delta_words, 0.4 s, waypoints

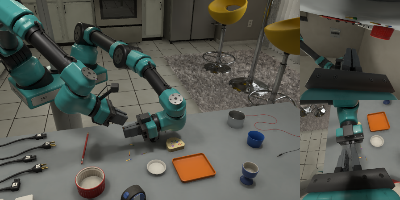R -94 509 695, 78 58 23, 30 -2 -95, 12. L -79 572 698, -95 15 -28, 28 -2 -96, 1. Camera 1451, 0 53 85, 100 -1 0

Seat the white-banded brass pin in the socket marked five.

R right 2 up 3 away 10 tipnear 4 ccw 4 tipleft 1 L right 2 away 6 tipnear 2 tipright 1 close 1
